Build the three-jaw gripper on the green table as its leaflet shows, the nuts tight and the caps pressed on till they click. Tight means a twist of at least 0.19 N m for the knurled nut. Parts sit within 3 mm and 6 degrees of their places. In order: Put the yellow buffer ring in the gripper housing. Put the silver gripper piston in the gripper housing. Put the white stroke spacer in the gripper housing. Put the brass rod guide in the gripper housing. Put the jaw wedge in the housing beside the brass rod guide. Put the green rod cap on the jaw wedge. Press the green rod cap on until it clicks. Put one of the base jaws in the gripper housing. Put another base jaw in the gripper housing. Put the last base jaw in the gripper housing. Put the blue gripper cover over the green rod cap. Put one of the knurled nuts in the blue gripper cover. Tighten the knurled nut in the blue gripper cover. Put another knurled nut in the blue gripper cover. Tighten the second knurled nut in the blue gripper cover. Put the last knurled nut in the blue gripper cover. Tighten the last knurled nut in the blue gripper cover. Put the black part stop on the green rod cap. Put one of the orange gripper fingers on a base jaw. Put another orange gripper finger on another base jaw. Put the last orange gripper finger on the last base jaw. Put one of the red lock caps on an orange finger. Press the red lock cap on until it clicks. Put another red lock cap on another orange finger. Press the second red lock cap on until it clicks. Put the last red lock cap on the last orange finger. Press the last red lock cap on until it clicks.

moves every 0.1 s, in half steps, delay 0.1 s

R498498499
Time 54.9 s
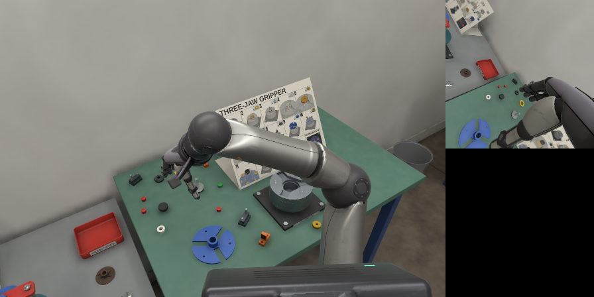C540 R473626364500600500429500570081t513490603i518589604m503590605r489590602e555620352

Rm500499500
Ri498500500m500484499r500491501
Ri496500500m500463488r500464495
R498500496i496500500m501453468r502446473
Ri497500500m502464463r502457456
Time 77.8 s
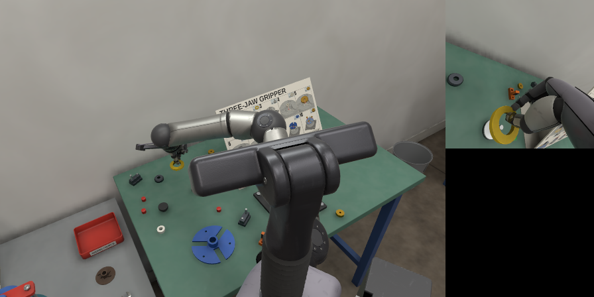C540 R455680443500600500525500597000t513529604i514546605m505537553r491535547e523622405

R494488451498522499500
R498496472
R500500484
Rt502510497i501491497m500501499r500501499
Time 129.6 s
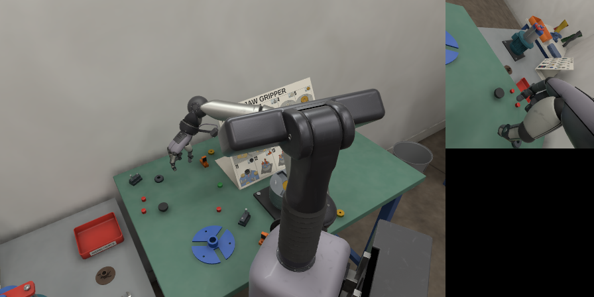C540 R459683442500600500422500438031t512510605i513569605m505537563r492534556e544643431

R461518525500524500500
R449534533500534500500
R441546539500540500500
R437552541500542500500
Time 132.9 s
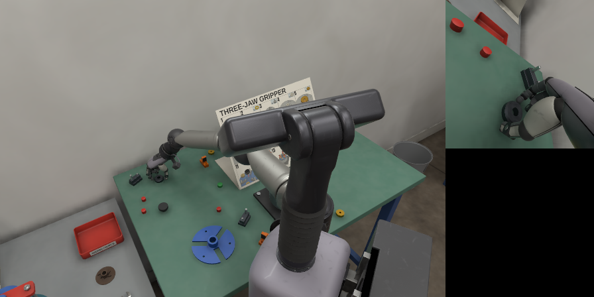C540 R430718462500600500400500499024t512515605i512565605m505537563r492534556e512656424

Rt500504500
Rt500505500i500494500
Rt500502500i500493500
Rt500502499i501496499
Rt501507498i502492498m500500498r500500498
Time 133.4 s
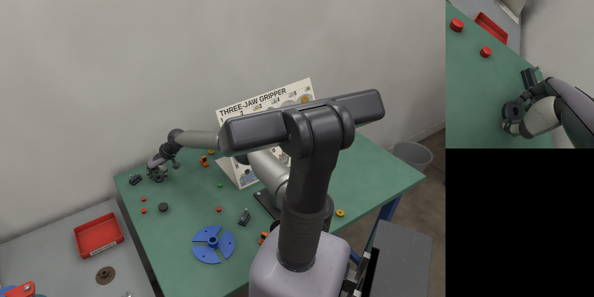C540 R429718462500600500400500499019t512517605i512562606m505537563r492534556e512656424

Rt501512497i502488497m500500497
Rt501514497i502486497r500500497
R503498497m500500497
R501494498m500500497r500500498
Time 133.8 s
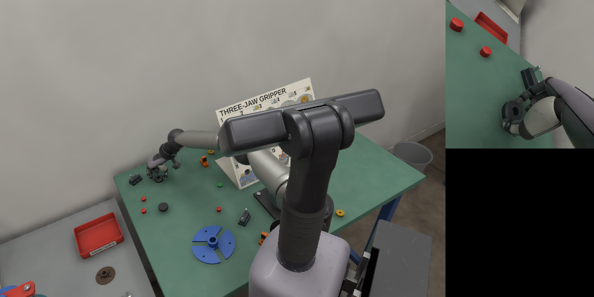C540 R430718462500600500400500499017t513519604i513561605m505537560r492534553e513656425

R501486498r500500498
R500476497m500500497r500500498
R500466497
R501464496i501487497m500500497r500500498
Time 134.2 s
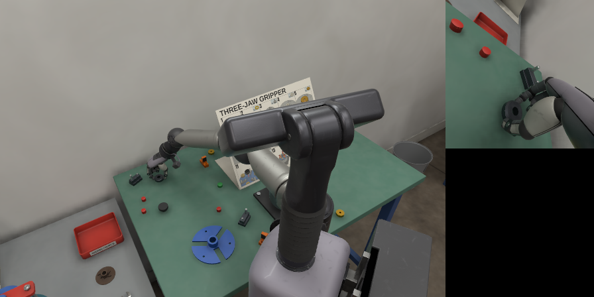C540 R430716462500600500400500499017t513519604i513561605m505537556r492534551e513654425

R503466497
R501476498e509496505
R501486498m500501498r500501498
hold
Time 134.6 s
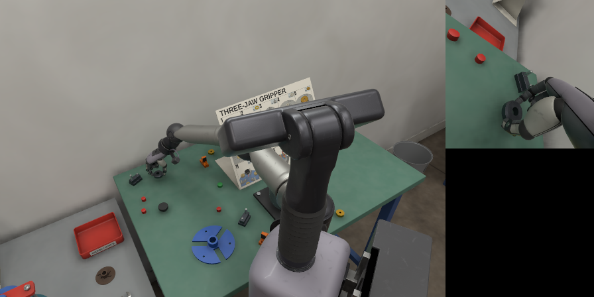C540 R430712462500600501400500499017t513519604i513561605m505537554r492534549e514653425

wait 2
Rr500501499
hold
R504488493500498500500
R510474482499492502500
